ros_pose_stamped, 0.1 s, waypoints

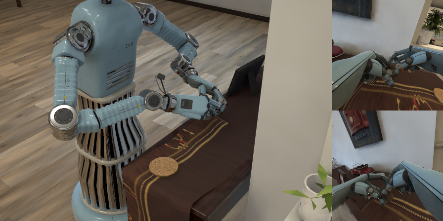R 486 71 117, -28 74 -61, 92 39 6, 11, tips 17 63 127, 16 113 127, 6 68 79, -10 63 61, -22 62 53. L 476 82 87, 24 -73 -64, -96 -26 -6, 44, tips 17 -59 128, 26 -121 128, 7 -119 128, -9 -65 58, -21 -62 51. Camera 1172 -971 875, -55 65 -53, 77 64 -2
right_pose: {position: {x: 0.4859, y: 0.0709, z: 0.1168}, orientation: {x: -0.484, y: -0.756, z: -0.264, w: 0.353}}
right_gripper: {position: 0.0110}
right_thumb: {thumb_x: 0.0167, thumb_y: 0.0628, thumb_z: 0.1269}
right_index: {index_x: 0.0163, index_y: 0.1128, index_z: 0.1271}
right_middle: {middle_x: 0.0062, middle_y: 0.0679, middle_z: 0.0792}
right_ring: {ring_x: -0.0097, ring_y: 0.0634, ring_z: 0.0607}
right_little: {little_x: -0.0222, little_y: 0.0621, little_z: 0.0530}
left_pose: {position: {x: 0.4756, y: 0.0825, z: 0.0870}, orientation: {x: 0.711, y: -0.559, z: 0.353, w: 0.238}}
left_gripper: {position: 0.0442}
left_thumb: {thumb_x: 0.0170, thumb_y: -0.0593, thumb_z: 0.1276}
left_index: {index_x: 0.0257, index_y: -0.1209, index_z: 0.1277}
left_middle: {middle_x: 0.0071, middle_y: -0.1193, middle_z: 0.1275}
left_ring: {ring_x: -0.0094, ring_y: -0.0648, ring_z: 0.0579}
left_little: {little_x: -0.0214, little_y: -0.0622, little_z: 0.0511}

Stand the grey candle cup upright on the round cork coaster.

right_pose: {position: {x: 0.4867, y: 0.0701, z: 0.1170}, orientation: {x: -0.484, y: -0.756, z: -0.264, w: 0.353}}
right_gripper: {position: 0.0134}
right_thumb: {thumb_x: 0.0158, thumb_y: 0.0612, thumb_z: 0.1268}
right_index: {index_x: 0.0163, index_y: 0.1159, index_z: 0.1276}
right_middle: {middle_x: 0.0072, middle_y: 0.0689, middle_z: 0.0808}
right_ring: {ring_x: -0.0097, ring_y: 0.0610, ring_z: 0.0650}
right_little: {little_x: -0.0205, little_y: 0.0601, little_z: 0.0578}
left_pose: {position: {x: 0.4757, y: 0.0819, z: 0.0868}, orientation: {x: 0.714, y: -0.555, z: 0.355, w: 0.236}}
left_gripper: {position: 0.0300}
left_thumb: {thumb_x: 0.0173, thumb_y: -0.0641, thumb_z: 0.1274}
left_index: {index_x: 0.0247, index_y: -0.1151, index_z: 0.1276}
left_middle: {middle_x: 0.0071, middle_y: -0.1147, middle_z: 0.1266}
left_ring: {ring_x: -0.0096, ring_y: -0.0652, ring_z: 0.0578}
left_little: {little_x: -0.0207, little_y: -0.0621, little_z: 0.0508}
